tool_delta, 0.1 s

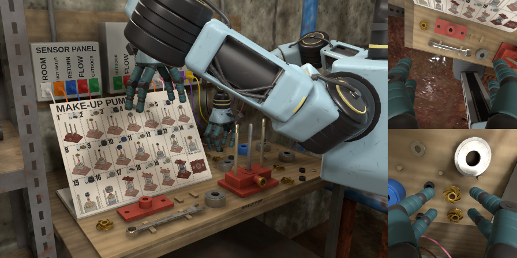R 94 387 1131, 0 100 0, -73 0 -68, 49, tips 19 -33 131, 19 32 131, -19 32 131, -19 -32 131. L -84 157 765, 0 100 0, 65 0 76, 112, tips 19 66 131, 19 -66 131, -19 -66 131, -19 66 131. Base. Camera 464, 0 28 96, 100 0 0

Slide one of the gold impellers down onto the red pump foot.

R501498499500500490501t500500500i500500500m500500500r500500500 L500500500 B500500500
